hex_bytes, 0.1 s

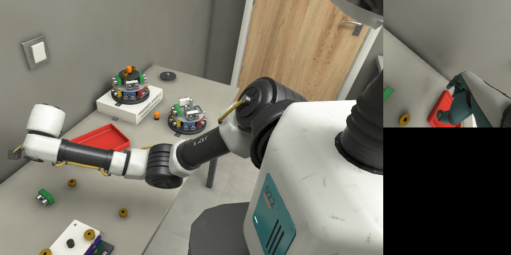R -375 620 634, 19 94 28, -82 0 58, 37, tips 15 11 124, 15 83 125, 6 43 74, -10 40 66, -22 39 59. Base. Camera 737, 5 63 78, 100 -7 0

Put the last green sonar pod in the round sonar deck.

89F7A780380C7CF7FC930800800800800800800800800800800800800800800800800800800
